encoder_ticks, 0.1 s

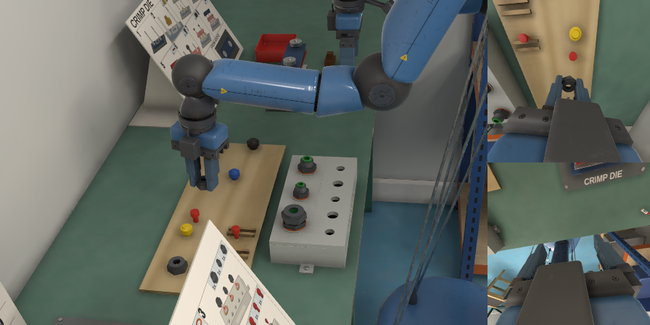R joints -14 -16 130 0 -114 14, 316 -159 130, 0 0 -100, 0 -100 0, 94. L joints 2 18 81 1 -96 73, 555 233 69, 4 -1 -100, 97 -25 4, 26. Torso joints 810. Base. Camera 181 1307 857, 22 -80 -55, -97 -21 -8
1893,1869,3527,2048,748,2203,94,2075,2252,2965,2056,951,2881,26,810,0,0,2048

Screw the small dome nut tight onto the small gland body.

1892,1868,3528,2048,748,2204,94,2082,2149,3137,2065,905,3123,0,810,0,0,2048
